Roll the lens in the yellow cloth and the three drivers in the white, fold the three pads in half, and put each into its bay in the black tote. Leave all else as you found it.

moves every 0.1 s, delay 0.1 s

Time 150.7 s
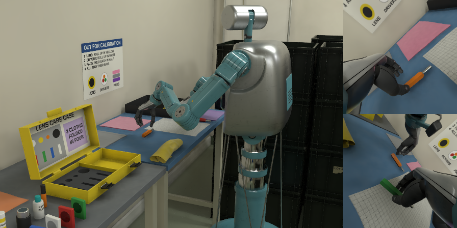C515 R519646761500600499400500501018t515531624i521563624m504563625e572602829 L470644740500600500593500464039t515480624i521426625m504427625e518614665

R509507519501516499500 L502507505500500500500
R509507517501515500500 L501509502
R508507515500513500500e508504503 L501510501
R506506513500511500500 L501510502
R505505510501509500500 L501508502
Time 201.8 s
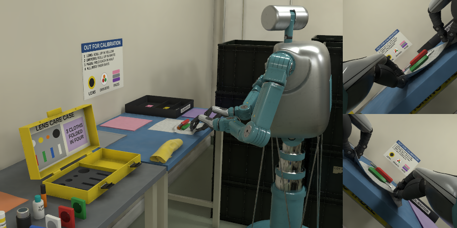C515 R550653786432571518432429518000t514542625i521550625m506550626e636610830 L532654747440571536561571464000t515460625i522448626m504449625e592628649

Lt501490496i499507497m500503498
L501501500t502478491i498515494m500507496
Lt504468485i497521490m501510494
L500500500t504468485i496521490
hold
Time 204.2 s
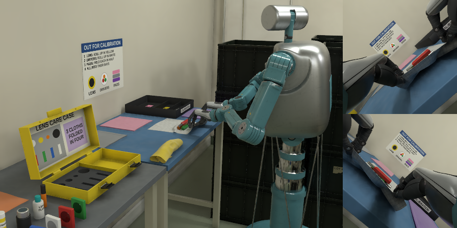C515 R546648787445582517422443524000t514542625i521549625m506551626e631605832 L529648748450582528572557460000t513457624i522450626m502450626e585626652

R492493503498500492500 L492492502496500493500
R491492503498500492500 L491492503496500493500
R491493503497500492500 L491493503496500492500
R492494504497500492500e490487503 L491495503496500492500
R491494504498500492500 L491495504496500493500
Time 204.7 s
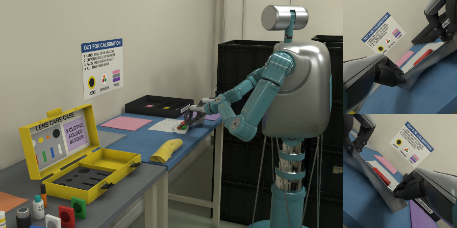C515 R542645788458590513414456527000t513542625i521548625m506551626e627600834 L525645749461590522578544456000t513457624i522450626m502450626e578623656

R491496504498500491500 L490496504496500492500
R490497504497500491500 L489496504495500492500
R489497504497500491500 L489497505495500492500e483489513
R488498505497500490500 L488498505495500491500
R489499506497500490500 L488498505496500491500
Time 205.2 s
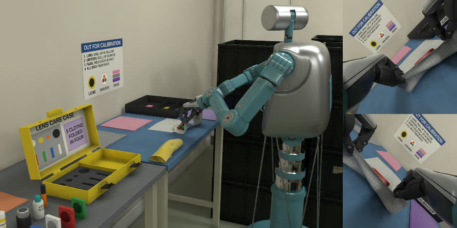C515 R537643790472596508409471528000t513543625i521548625m505551626e622593834 L520643751475596514584529453000t513457624i522450626m502450626e570619663

R489498505498500492500 L490498504496500492500
R492498504498500494500 L492498503497500494500
R494499502498500496500 L494498502498500496500
R497499501 L497499501
R499500500500500499500
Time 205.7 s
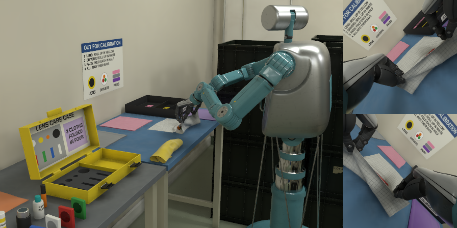C515 R533642792485599504406485529000t513543625i521548625m506552627e617590833 L516642753487599507586515452000t513457624i522450626m502450626e564615669

L500500500
hold
hold
hold
hold
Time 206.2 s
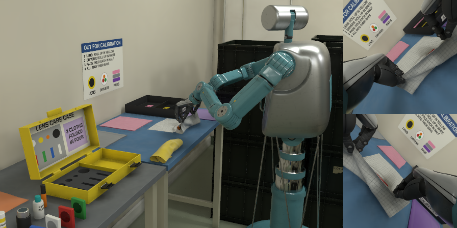C515 R533642792487599504405486529000t512543624i521547624m506553627e617589832 L516642753488599507586514452000t513457624i522450626m502450626e564614669

hold
hold
Ri498484492
hold
hold
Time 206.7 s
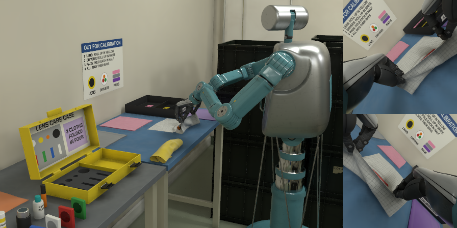C515 R533642792486599504405486529000t511544624i521546624m506554628e617589833 L516642753488599507586514452000t513457624i522450626m502450626e564614669

hold
R500499501
hold
Rt508528487
hold
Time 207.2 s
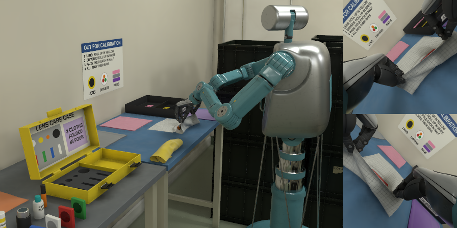C515 R533642792486599504405486529000t511545624i521546624m506555628e617589833 L516642753488599507586514452000t513457624i522450626m502450626e564614669

hold
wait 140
R497501501500500498500 L497501501498500498500
R495502502499500495500 L495502502497499496500
R492503503498501494500 L492502503497499495500
R492503504498501493500 L491503503497499494500
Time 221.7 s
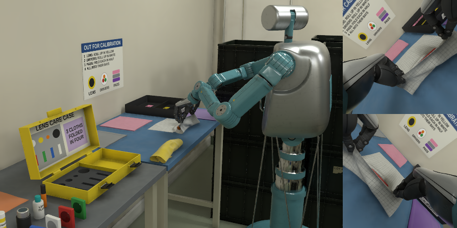C515 R531643793491600503405491530000t511545624i521546624m506555628e616589832 L515643754491600504587510452000t513457624i522450626m502450626e563613671

R491503504498500493500 L491504504497499493500
R491504504498500493500e489492493 L491504504496499493500
R491504503497501493500 L491504503496500493500
R492504504498501493500 L492503503497500493500
R493505503498500493500 L493504503497500494500
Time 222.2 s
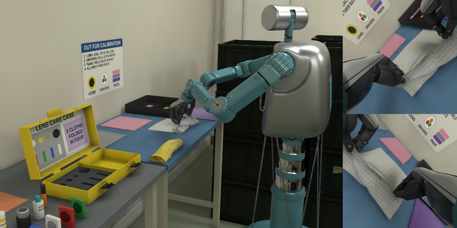C515 R527645795504600498405504531000t511545624i521546624m506555628e610586828 L510645755504600498588495453000t513456624i522450626m501450626e560609678

R493505503498500494500 L493505503497500495500
R493505503498500494500 L493505503497500495500
R494505503498500494500 L494506503497500494500
R494505503498500494500 L493506502497500495500
R494506502498500495500 L494506502497500495500
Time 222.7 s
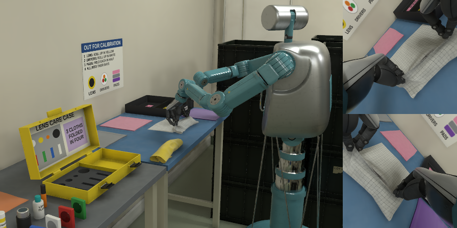C515 R524648796516599494406517531000t511545624i521546624m506555628e605585823 L507648757515598492587483453000t513456624i522450626m501450626e558605686

R495506502499500495500 L495505502498500495500
R496505502499500496500 L496504502498500496500
R497503502499500497500 L496504501498500497500
R498503502499500498500 L498503501
R499502501500500499500
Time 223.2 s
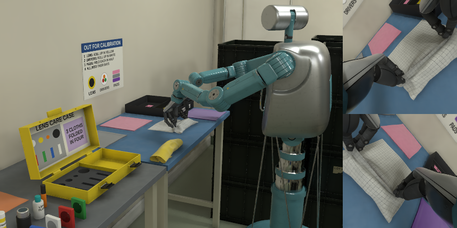C515 R522650797524597492408525530000t511545624i521546624m506555628e602585817 L505650758523597488585474454000t513456624i522450626m501449626e556600692

hold
hold
hold
hold
hold
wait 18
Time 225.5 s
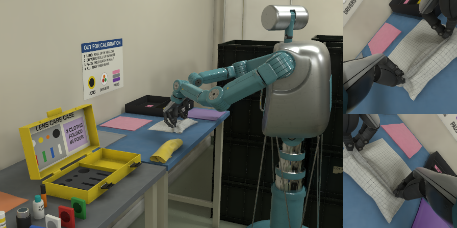C515 R522650797524597492408526530000t511545624i521546624m506555628e601585816 L505650758522597488585475454000t513456624i522450626m501450626e556600692

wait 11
R499502500 L498502500
R498503501 L498503500
R498504502 L498504500
R498504502500500501500 L497504500
R498504502 L496504500500500501500
R497504502501500501500 L496504501t505471486
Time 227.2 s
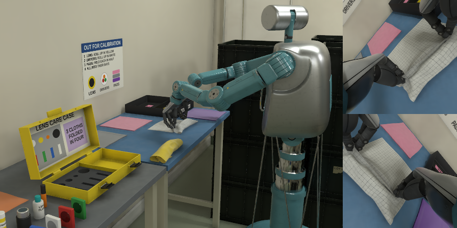C515 R521652797524597492408525530000t511545624i521546624m506555628e601585815 L504652758522597488585475454000t513456624i522450626m501450626e556600693

R497504502t507520492i499491496m499488493 L497505501501500501500t505479491i498515493m503507495
R497504502501500501500t505507497i500498499m499492495 L497504500501500501500t503491497i499506498m503503498
R497503502501500502500t505492501i500510502m499503498 L496503500501499502500t503506500i501495499m502494499
R497503503t505497501i499506501m500496497 L495503500t506502500i503498499m502501498
R496502503501499502500t506491501i499513502m500501497 L496503501501500501500t505507500i502489500m501496498
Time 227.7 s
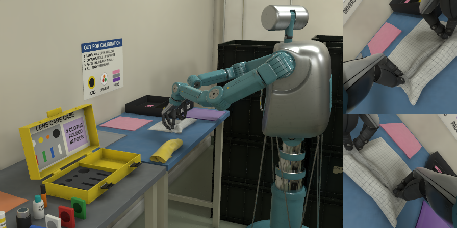C515 R519654798522597493408523531000t511544623i522548625m504556628e600586814 L502654759520597489586477454000t511458624i521449626m504446627e557600694

R495501501t504496500i499506499m500500498 L496501503501501502500t503504500i501495500m500498500
R495501501500500502500t502491500i499509499m500507500 L495500503501500502500t501508500i500492500m500493500
R495500501500500502500t499498500i500500499m500502501 L495500502501500502500t499503500i499499500m500497500
R494500502501500502500t498495500i501504501m500506501 L494500503501500502500t499505500i499497500m500495500
R493500503501500502500i501501501 L494500503501500502500
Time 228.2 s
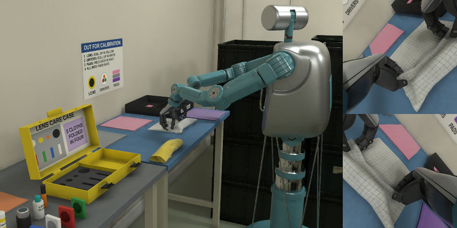C515 R517655799519598494407520530011t517534625i520561625m504558625e600586812 L500654760517598491587480454012t516466624i521439625m504441625e557599695

R493500503501500502500t499496500i500503500m500505500 L494500503501500502500i500498500m500497500
R494500503501500503500t500499500i500501500m500502500 L494500503501500502500t500502500i500497500m500497500
R496500501501500503500t500498500i500502500m500502500 L496499502501500502500t500502500
R498500501501500503500i500502500 L498499501502500503500t500503500i500497500m500497500
R499498500501500503500t500497500i500503500m500503500 L499499500502500503500
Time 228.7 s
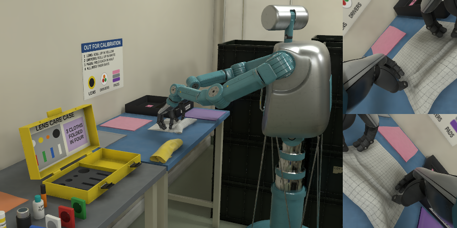C515 R513655801515599495406515531017t515531625i521563626m504563626e599586811 L497654761514599492587484454019t515470624i521436625m504436625e557598697

R500495500501500503500t500498500i500502500m500502500 L500496499501500503500t500503500i500497500m500497500
R501492500501500503500t500496500i500504500m500504500 L500492500502500504500t500503500i500497500m500497500
R501489500501500504500t500498500i500502500m500501500 L501490500502500504500t500503500
R501487500501500505500t500495500i500505500m500505500 L501488499502500504500t500504500i500496500m500496500
R501486500501500505500t500498500i500501500m500501500e504494513 L501486500502500504500i500497500m500497500
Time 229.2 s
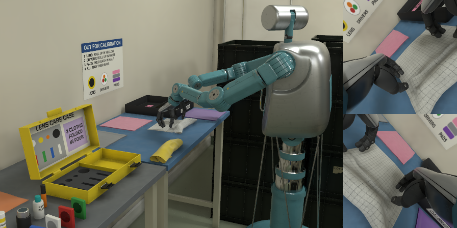C515 R513651801508600497405509531026t515527625i521567625m504567626e601586815 L496651761507600496588492453027t515474624i521432625m504432625e557601692

R501486500501500504500t500494500i500505500m500506500 L501486499502500503500t500505500i500496500m500496500
R500487500501500503500t500498500i500501500m500501500 L501487499502500503500t500503500
R500490500501500502500t500495500i500505500m500505500 L500489500t500504500i500497500m500497500
R500492500501500502500 L500492500501500502500
hold
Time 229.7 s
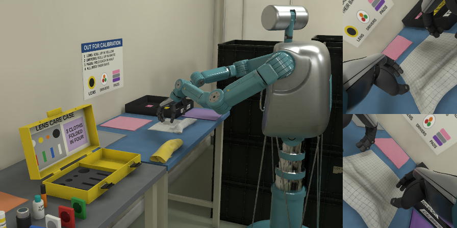C515 R513644801501600500405501531035t515522625i521572626m504572626e603584820 L496644761501600499588499453037t515479624i521427625m504427625e556602688

R500498500 L500499500
hold
R500500500
hold
R501500500 L501500500 B501500500
R502500500 L502500501 B502501500
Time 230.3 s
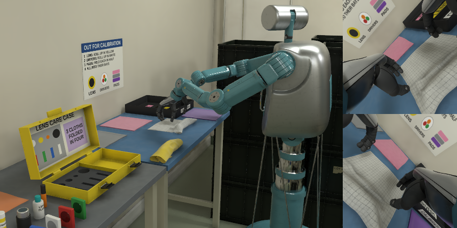C515 R513643801500600500405500531041t515519625i521574626m504575626e604583821 L496643761500600500588500453040t515481624i521426625m504426625e556602688

R502501501 L502501501 B502502500
R503501501 L503501501 B502502500
R504500501 L504500501e498500498 B503503500
R505500503 L505500502 B504504500
R505500503 L505500502 B504504500
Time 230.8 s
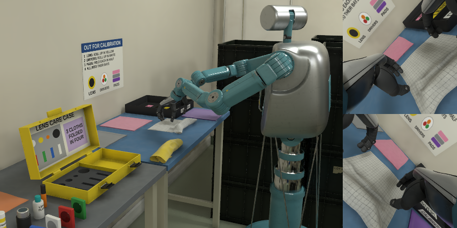C515 R513643801500600500405500531041t515519625i521574626m504575626e603584822 L496643761500600500588500453040t515481624i521426625m504426625e555603687

R507500502 L506500502 B505504500
R509500503 L508500503 B506505500
R508500503 L509500503 B506506500
R508500503 L509500503 B507506500
R510500503 L510500503 B508507500
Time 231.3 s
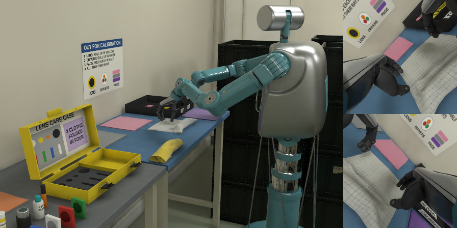C515 R513643801500600500405500531041t515519625i521574626m504575626e602584824 L496643761500600500588500453040t515481624i521426625m504426625e552604685

R511501504 L511501505 B508507500
R511501504 L511501504 B508508500
R512499504 L512499504 B509508501
R513499505 L513500504 B510508501
R513500505e510497510 L513501505 B510509500
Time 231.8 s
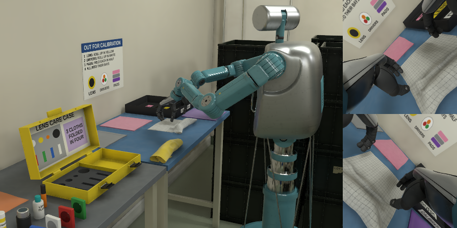C515 R513643801500600500405500531041t515519625i521574626m504575626e601585827 L496643761500600500588500453040t515481624i521426625m504426625e548606683

R514501505e510497510 L514500506 B510510500
R515500505 L514499505 B511510500
R515501505 L514501505 B511510500
R514501506 L515501506 B512510500
R516500506 L516500505 B512510500
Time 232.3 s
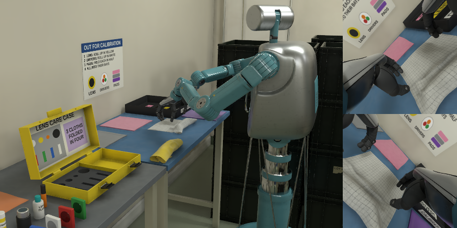C515 R513643801500600500405500531041t515519625i521575626m504575626e599584830 L496643761500600500588500453040t515481624i521426625m504426625e542608682

R516500506 L516499506 B512510500
R516500506 L516500506 B512511500
R516500506 L516500506 B512511500
R516500505 L516501505 B512511500
R516500506 L517500506 B513511501
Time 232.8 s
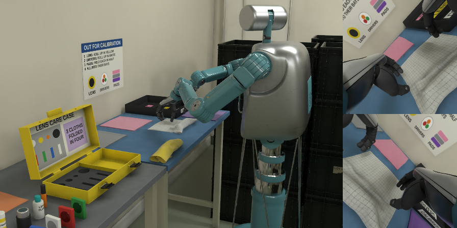C515 R513643801500600500405500531041t515519625i521575626m504575626e598584833 L496643761500600500588500453040t515481624i521426625m504426625e537611680

R517500506 L517500506 B513511501
R516500506 L516500506 B512511500
R517500506 L516500506 B512511500
R517500506500501500500 L517500506 B512511500
R516501506e513495507 L516500506 B512511500
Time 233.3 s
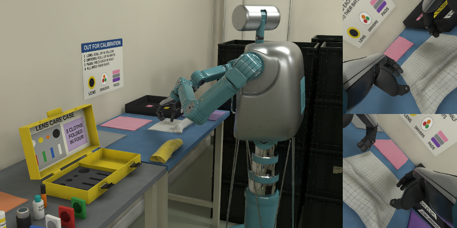C515 R513643801500600500405500531041t515519625i521575626m504575626e597583834 L496643761500600500588500453040t515481624i521426625m504426625e531613679

R515500505 L516500506 B512511500
R516500505 L516500506 B512511500
R516500506 L516500506e502501504 B512510500
R515500506 L515500505 B512510500
R514500505 L514500505 B511510500
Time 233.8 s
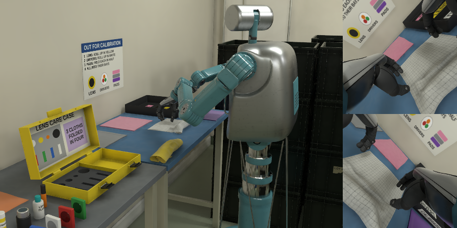C515 R513643801500600500405500531041t515519625i521575626m504575626e596581835 L496643762500600500588500453040t515481624i521426625m504426625e525614679

R514500505 L514500505 B511510500
R514500505 L514500505 B510509501
R513500505 L513500505 B510509501
R512500504 L512500504 B509508500
R512500504 L512500504 B509508500
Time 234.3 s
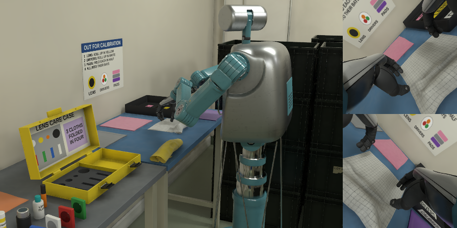C515 R513643801500600500405500531041t515519625i521574626m504575626e596580834 L496643761500600500588500453040t515481624i521426625m504426625e520615679

R512500504 L512500504 B509508500
R510500504 L510500504 B508507500
R509500503 L509500504 B507506500
R509500504 L509500504 B507506500
R509500503 L509500503 B506506500
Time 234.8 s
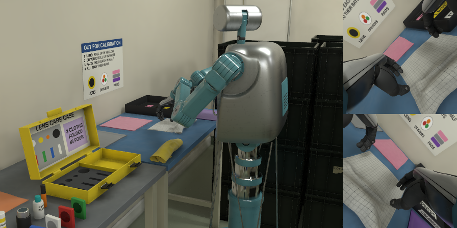C515 R513643801500600500405500531041t515519625i521575626m504575626e596579834 L496643762500600500588500453040t515481624i521426625m504426625e517616679

R507501502 L507500502 B505505500
R507500502 L506500502 B505504500
R506500502 L506500502500501500500 B505504500
R504500502 L505500502 B504503500
R503500501 L504500501 B503503500
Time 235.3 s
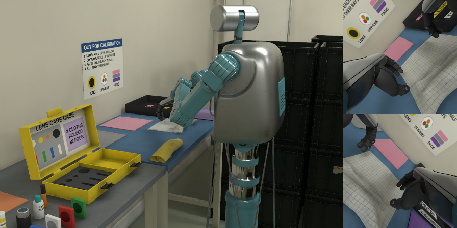C515 R513643801500600500405500531041t515519625i521574626m504575626e596577833 L496643762500600500588500453040t515481624i521426625m504426625e515616679

R504500501 L504500501
R502500501 L502500501 B501501500
R501500501 L501500501
hold
hold
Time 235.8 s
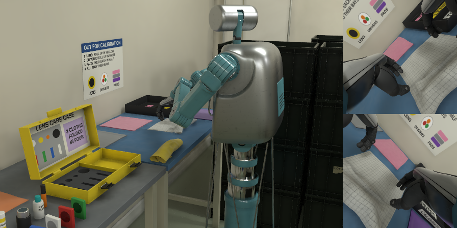C515 R513643801500600500405500531041t515519625i521575626m504575626e596577833 L496643762500600500588500453040t515481624i521426625m504426625e514616680

hold
R503500497500500501500i500501500 L497500495500502500500
R506500493501501502500t501498500m500501500 L493499490501505501500e488499486
R508499489501501504500i500502500m500502500 L490498486501507502500e484499480
R508499487501501504500 L488498484501508502500e486500477
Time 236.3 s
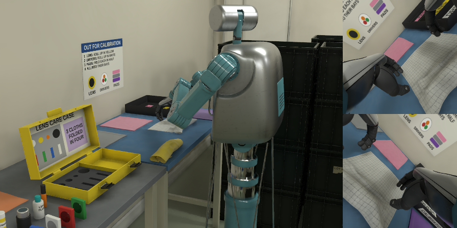C515 R515643799498600501405498532042t515518625i521575626m504575626e597577833 L494643759499600501586501449040t515481624i521426625m504426625e512616677

R509500486502501504500t500498500i500502500m500502500 L487498483501509501500
R509500485502501505500 L486499483501510501500
R509500484502501505500t500497500i500502500m500502500 L485499483502511502500
R509500484502501505500t500498500 L485499483502511502500
R508500484502501505500t500497500i500503500m500503500 L485499485502511502500
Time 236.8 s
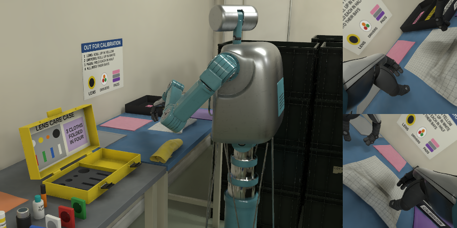C515 R519643791489599504407488533048t515516625i521578626m504578626e599580832 L487642750496600504575506434040t515481624i521426625m504426625e505616663

R506500484502501505500i500502500 L486499488502510502500
R504501485502501505500t500498500i500502500 L487500490502510502500
R503501486502502505500t500498500i500502500m500502500 L487501491502511502500
R501501486501501505500 L486501492503512502500
R499502486502501505500t500498500i500502500 L486501493503513502500
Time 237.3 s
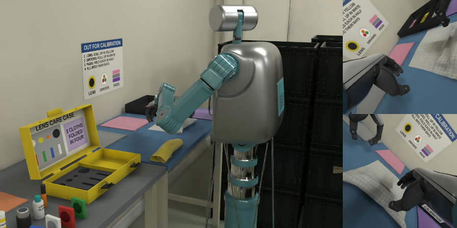C515 R521643784479597508409478535054t515513625i521581626m504581626e597587830 L479642744493599509559511420040t515481624i521426625m504426625e500614650

R498503485502502505500t500499500 L485501494504514502500
R497504485502502505500t500499500m500501500 L484501495504514501500
R497506486502501505500e488515491 L484501495504513501500
R498507487502501504500 L485501495504513501500
R498505490501501503500 L486502495504512501500
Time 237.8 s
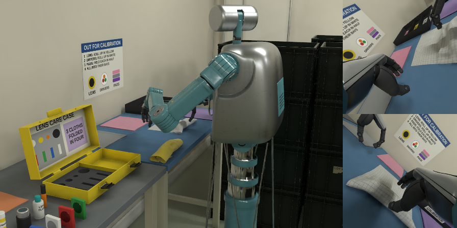C515 R520645776471595512413468536056t515511625i521582626m504582626e592595825 L471643741493598517537518409040t515481624i521426625m504426625e496609641

R499505493501501502500 L487502496503512501500
R500506497 L489501498503511501500
R500507499500500501500 L489500498503509501500e493489496
R500507500 L491501499503507500500e494491498
R500507500 L494501499502505500500
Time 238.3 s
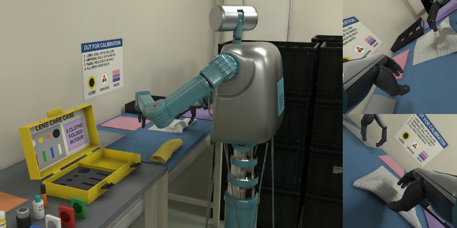C515 R519648774468594514414465537056t515511625i521582626m504583626e590600822 L465643740495597524518525405040t515481624i521426625m504426625e492603637

R500507500
R501507500i500499500m500499500 L499500500
R501507500
R500506500t500501500
R500505500
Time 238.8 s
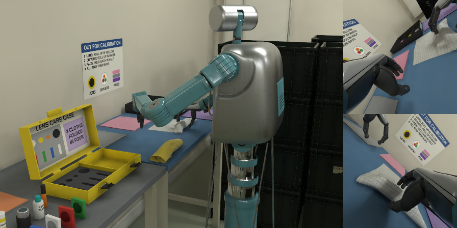C515 R519652774468594514414465537056t515511625i521582626m504582626e590601822 L463643740496597526515526405040t515481624i521426625m504426625e491602637

R500503500t500502500i500498500m500498500
R500502500501500501500t500503500
Rt500505499i500497499m500497499
R500501500500500501500t500504500i500496500m500496500
R499501500500500502500i500498500m500498500
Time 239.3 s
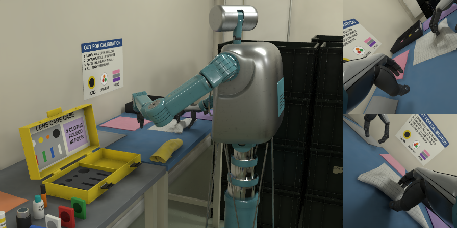C515 R519653774467593514414464537049t515515624i521579625m504579625e591602821 L463643740496597526515526405040t515481624i521426625m504426625e491602637

R500502500501500502500t500504500i500496500m500497500
Ri500496500m500496500
R500501500501500501500t500504500i500495500m500494500
Rt500501500i500499500m500499500
Rt500505499i500497499m500498499
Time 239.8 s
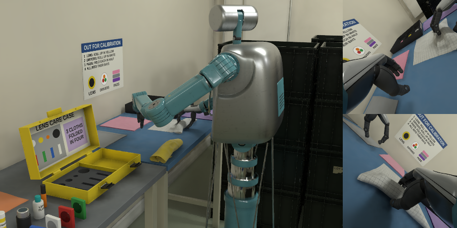C515 R519654774464592516415461536039t515520624i521574625m504573626e591603821 L463643740496597526515526405040t515481624i521426625m504426625e491602637

Rt500499500i500499500m500499500
Rt500503500i500497500m500497500
Rt500503500i500497500
Rm500497499
Rt500504499i500497499m500497499
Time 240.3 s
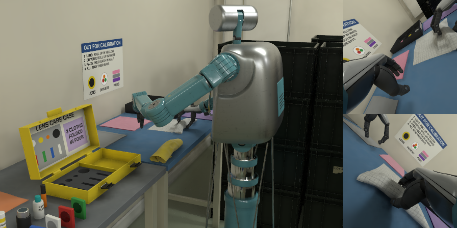C515 R519654774464592516415461536034t515523624i521572625m504572626e591603821 L463643740496597526515526405040t515481624i521426625m504426625e491602637

Rt500503500i500497500
Rt500502500i500498500
Rt500501500
Rm500498500
Rt500502500i500498500
Rt500504500m500498500
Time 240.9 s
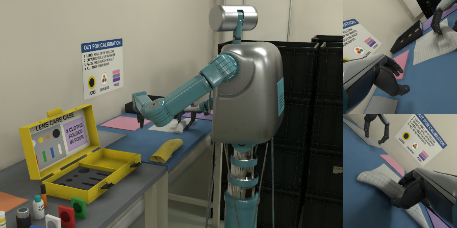C515 R519654774464592516415461536032t515523624i521570625m504570625e591603821 L463643740496597526515526405040t515481624i521426625m504426625e491602637

Ri500497500m500497500
Rt500505499
Rt500505499i500496500m500496500
Rt500506499i500496499
Rm500496499
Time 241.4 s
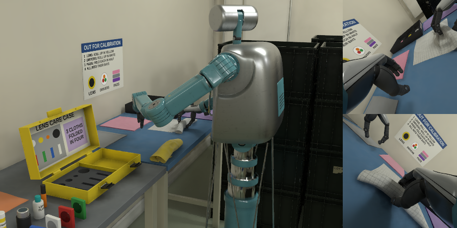C515 R519653774464592516415461536029t515525624i521568626m504569626e591603821 L463643740496597526515526405040t515481624i521426625m504426625e491602637

hold
hold
Rt500504499
hold
R499500501499500499500
R498500501498500496500
